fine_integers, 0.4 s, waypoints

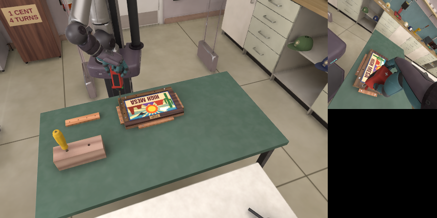R 338 99 1067, 0 0 -100, -14 99 0, 35, tips 22 21 124, 23 72 125, 5 69 125, -10 43 56, -22 42 51. Base. Camera 1136 291 1675, -69 1 -73, 2 100 0
33827,9942,106658,2200,-31309,65,3488,2197,2057,12430,2303,7187,12544,502,6903,12509,-1049,4260,5592,-2205,4191,5102,0,0,0

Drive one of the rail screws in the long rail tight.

33660,10174,107517,2598,-31269,78,2031,2048,6457,10632,2122,4961,11875,503,5041,11677,-1061,4272,5574,-2165,4189,5102,0,21,0
